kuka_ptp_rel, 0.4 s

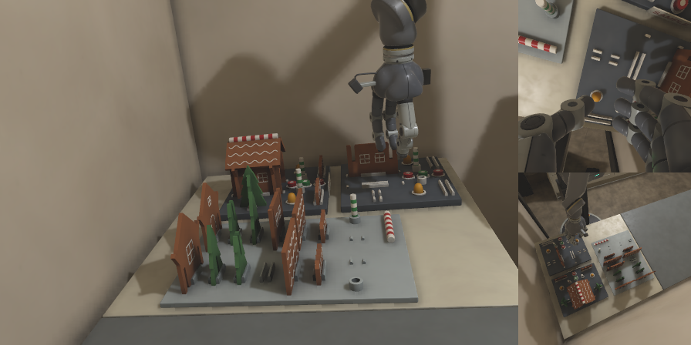R joints -12 32 -42 128 29 33 16, 442 -205 136, 3 -9 -100, 13 -99 10, 26, tips 0 -26 176, 30 24 178, 0 23 178, -30 23 178. Torso joints 884. Base. Camera 650 856 446, 9 -95 -30, -99 -5 -13

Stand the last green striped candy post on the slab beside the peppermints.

PTP_REL {A1 -3.58, A2 1.23, A3 4.86, A4 -3.93, A5 -3.34, A6 -1.44, A7 -4.31}
